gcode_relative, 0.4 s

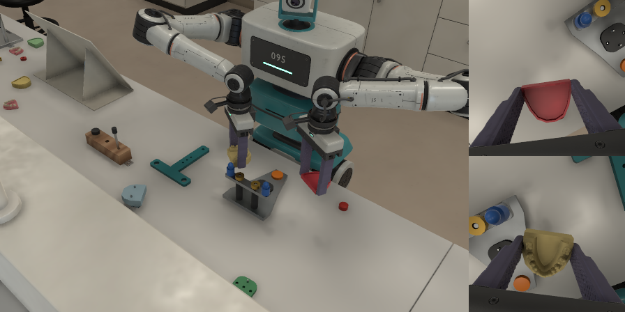R 301 -15 101, 0 -1 -100, -55 -84 1, 69. L 319 250 170, 0 0 -100, -42 -91 0, 71. Base. Camera 1139 672 966, -60 -50 -62, -65 76 1

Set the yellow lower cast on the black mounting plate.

T1 G91 G1 X3.8 Y83.7 Z-8.5 A0.0 B-0.3 C29.1 S59.3
T2 G91 G1 X0.0 Y0.0 Z0.0 A0.0 B0.0 C0.0 S68.2
